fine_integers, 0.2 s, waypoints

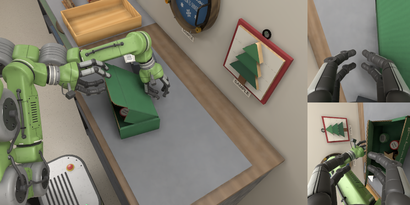R 395 -36 253, 90 -17 -40, -39 7 -92, 44, tips 18 -30 146, 18 30 147, -18 30 147, -18 -30 146. L 615 -66 78, 23 -31 -92, -89 32 -33, 13, tips 18 15 147, 18 -14 147, -18 -14 146, -18 14 147. Base. Camera 225 -621 904, 33 51 -80, 86 -51 3
39469,-3588,25342,-13835,16724,-10939,4398,1812,-2995,14634,1842,3002,14669,-1842,2997,14665,-1842,-2990,14645,61509,-6576,7827,-17179,25307,-6120,1334,1838,1501,14720,1842,-1433,14680,-1842,-1400,14632,-1842,1449,14702,0,0,0

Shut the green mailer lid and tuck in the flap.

39469,-3588,24342,-13836,16723,-10938,3551,1892,-2669,14707,1842,2584,14668,-1842,2584,14664,-1842,-2489,14645,61509,-6576,7427,-17469,25567,-5583,1343,1838,1530,14645,1842,-1461,14690,-1842,-1466,14708,-1842,1437,14705,-2,-14,-1
